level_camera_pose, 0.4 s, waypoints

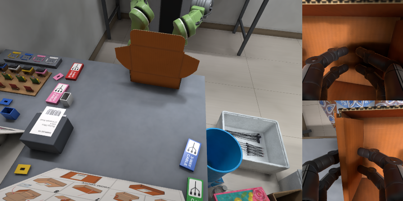R -52 594 681, -11 99 2, 98 11 -19, 17, tips 19 -17 145, 18 16 144, -18 16 144, -18 -17 145. L 96 616 651, -17 99 3, 97 17 -19, 11, tips 18 13 145, 18 -15 146, -18 -15 146, -18 13 146. Base. Camera 634, 3 79 62, 100 -3 0
R487648420489599502598511481017t500500500i500500500m500500500r500500500 L524654413483599503597517481011t500500500i500500500m500500500r500500500 B500500500

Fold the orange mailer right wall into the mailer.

R486649420503600499598497481000t500514494i500478491m500478491r500523489 L524657413483598503597517481017t500506504r500504502
